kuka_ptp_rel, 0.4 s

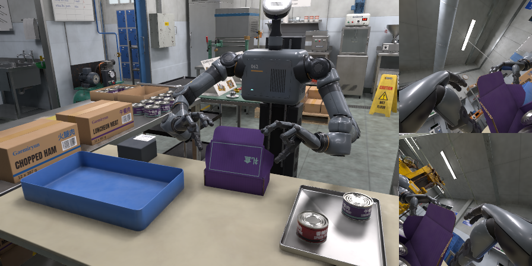R joints 45 42 -55 76 15 34 44, 695 -18 1022, 47 78 -41, 15 39 91, 90, tips 16 -7 124, 28 100 125, 6 100 125, -13 40 66. L joints 15 30 8 97 114 -44 -71, 662 211 1017, 64 -65 -41, -27 31 -91, 90, tips 16 6 123, 28 -100 125, 6 -100 125, -13 -40 67. Torso joints 635. Base. Camera 1543 490 1371, -80 -50 -32, -52 85 -2

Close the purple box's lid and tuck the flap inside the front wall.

R: PTP_REL {A1 0.45, A2 -1.10, A3 -1.62, A4 -2.17, A5 0.57, A6 4.93, A7 1.34}
R: GRIP(90.1)
L: PTP_REL {A1 -0.11, A2 -2.05, A3 0.49, A4 -0.67, A5 2.08, A6 -2.34, A7 -1.77}
